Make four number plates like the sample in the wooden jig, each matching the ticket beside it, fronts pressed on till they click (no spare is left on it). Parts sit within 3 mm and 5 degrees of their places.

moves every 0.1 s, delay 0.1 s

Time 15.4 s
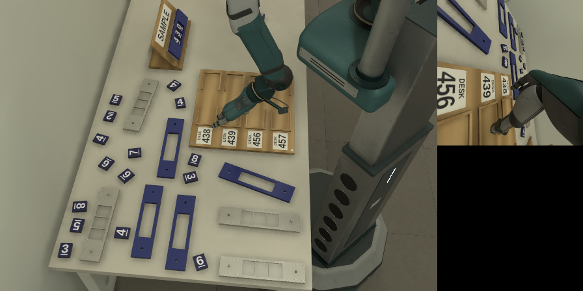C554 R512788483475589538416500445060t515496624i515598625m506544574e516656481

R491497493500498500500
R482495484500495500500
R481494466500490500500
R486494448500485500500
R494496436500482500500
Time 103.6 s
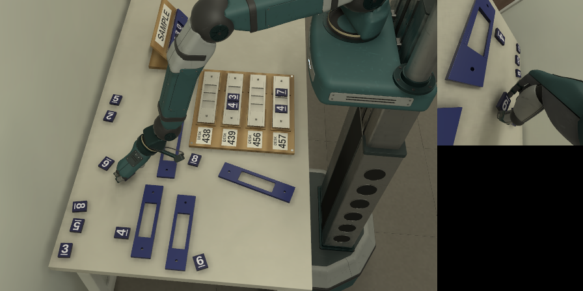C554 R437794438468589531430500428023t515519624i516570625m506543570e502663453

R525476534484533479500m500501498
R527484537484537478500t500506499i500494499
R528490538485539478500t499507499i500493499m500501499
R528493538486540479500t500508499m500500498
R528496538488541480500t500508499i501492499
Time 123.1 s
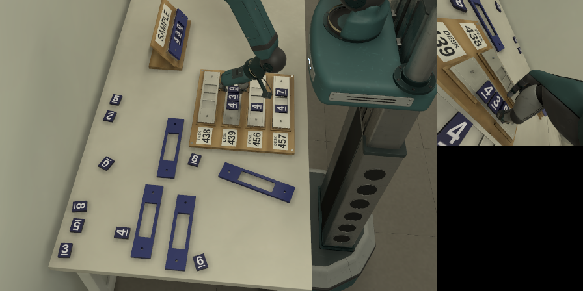C554 R516789514503594534400500508020t515522625i515570626m506544574e510659517

R499506499t500509500i500494500
R500506499t500504499i500494499
R500505500t500504500i500497500
R500503504501500500500t500503499i501496499
R500501507502500500500t500502500i500501500
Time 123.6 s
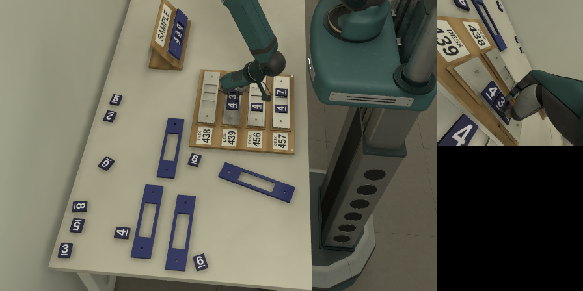C554 R516792514503594533400500508006t515531624i515561625m506544574e509662516

R501501507502500500500
R501500505
R501500503
R500500502
R500497501500500500500
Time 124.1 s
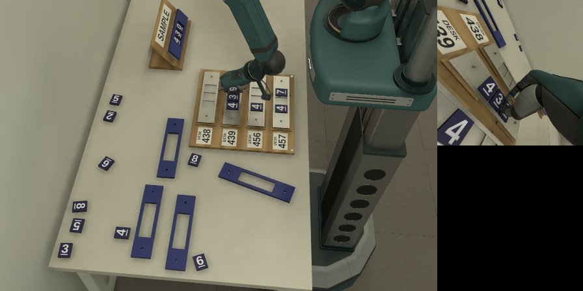C554 R516792516503593536400500508005t516533624i516561625m506544574e511662518

R500494502
R501496506502500500500
R501500511503500500500
R501505510503500500500
R501507506
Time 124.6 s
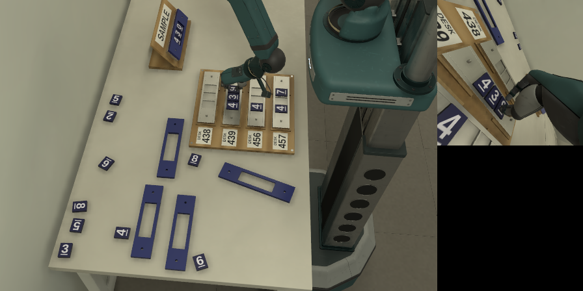C554 R517791520503592538400500508005t516533624i516561625m506544574e512661520

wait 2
Rt500499500
hold
Rt500492500i499507500
Rt500478500i499522500
R500500500t501471499i500529499
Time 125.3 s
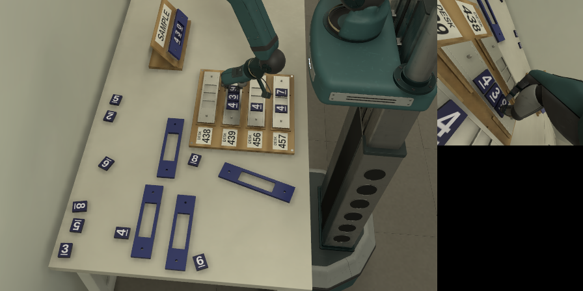C554 R517792520503592539400500508006t515532624i516561625m506544574e512662521

Rt501475499i500519500
R499497500t500493500i500504500
R494490500t499503500
R485484499499499500500i500496500
R465486498496498501500t500504500
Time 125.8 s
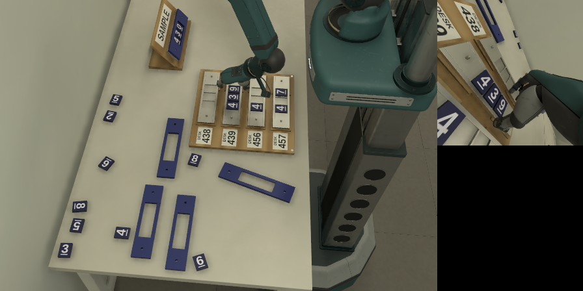C554 R516790521503592539400500508043t515507624i515585625m506544574e512660521

R446492497494498502500
R436496496493499502500
R432497495492500501500
R432497495492501501500
R431498494492502501500
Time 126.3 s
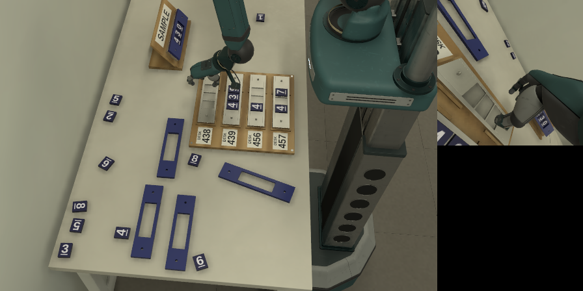C554 R488786519500596529400498506038t515510624i515583625m506544574e507648510

R431499494492503501500
R432499494492503501500
R432500494493504501500
R433501494493504501500
R436503494493504501500
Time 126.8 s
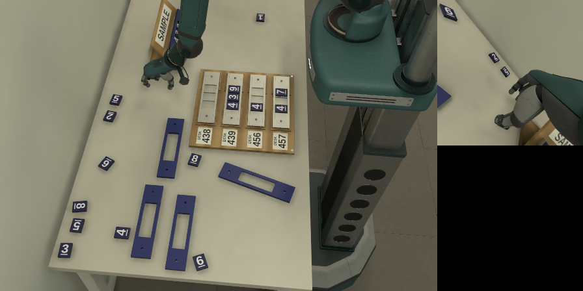C554 R452786516500599515401498512038t515510624i515583625m506544574e504649501

R442505496494504501500
R450508496495504501500
R459511497495504501500
R472513498
R484514499499501501500
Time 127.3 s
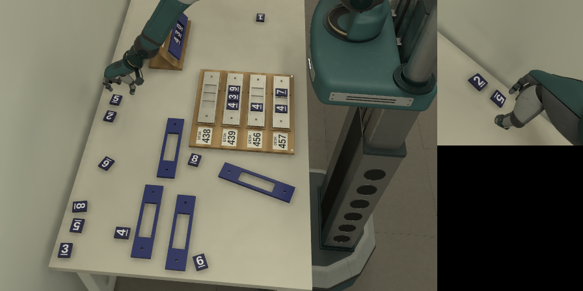C554 R422790513501600504402500519038t515510624i515583625m506544574e502666497

R494509499
hold
R500501500
hold
hold
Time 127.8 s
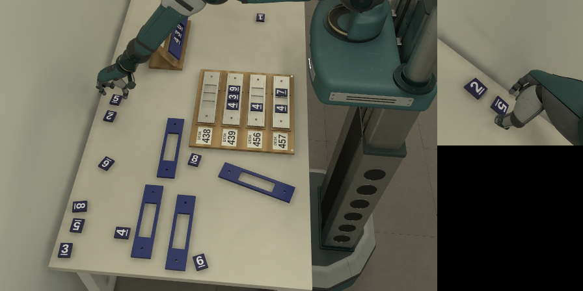C554 R418793513501600503402500520038t515510624i515583625m506544574e503674496

hold
hold
R500507500t500511500i500488500
R500514501500501500500
R500514501t500511500i500488500
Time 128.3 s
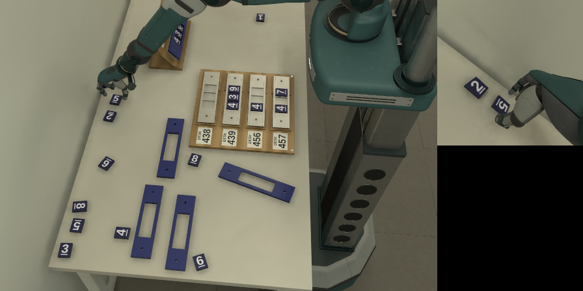C554 R418796513500600503402500520030t515515624i515577625m506544574e503676496

R500510500t500509500
R500505500500500500500t500507500i500495500
Rt500502500i500496500
Rt500499500i500498500
Rt501503499i501494499m500500499
R501501499501498500500t501506498i501493498m500500497
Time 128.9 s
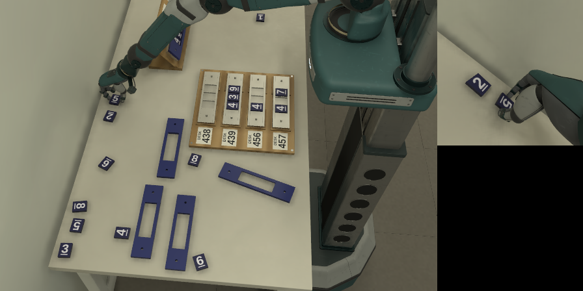C554 R418799513500600503402500521017t515524624i515569626m506544574e504681495

R501502498507490499500t501508498i501492498
R500502497514480498500t500507499m500500497
R501502497518476499500m500500497
R502502496520475501500m500500497
R503503496521475503500m500500497
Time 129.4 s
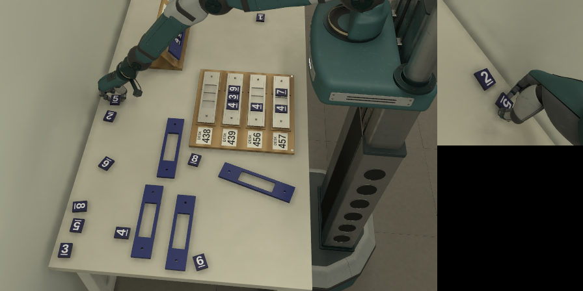C554 R418799513500599517400499501016t516525624i515567625m507544570e504680494

R503504496523475505500
R503505497526475509500m500500497
R504505497527477512500
R504504498518485508500
R501502499508494503500t502506499m500501498
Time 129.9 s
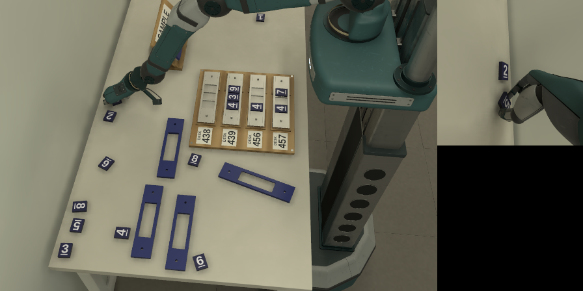C554 R418799512471579554412499453016t514525624i515567625m507544566e503681491

hold
hold
R500500500t501505499i501495499
Rt500502500i500498500
R500499500t500499500i500501500m500500501
R500497500499501500500t500496500i500503500
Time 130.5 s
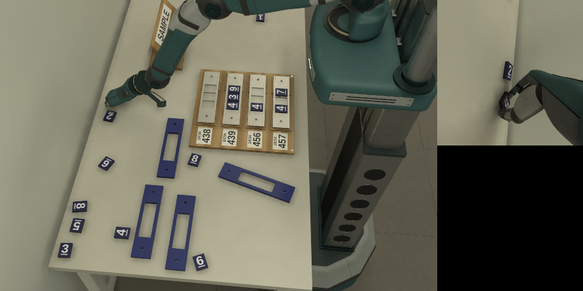C554 R418799512466574558414500449016t515525624i515567625m507545564e503682491

R500489500498502501500t500495500i500505500
R500482500495504501500t500483500i500518500m500499504
R499480502485512503500m500500506
R499483503475521506500m500500506
R499488504470525507500m500500505
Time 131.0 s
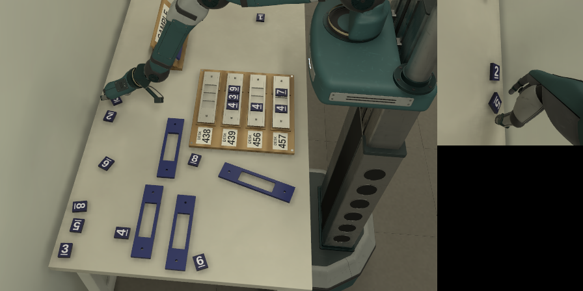C554 R419792512470582549408490461040t514509624i515584625m507544569e502674492

R499493505468526507500t501499500m500499504
R500496505468526508500
R501498505468526509500
R501500505467527509500
R502501505467527509500
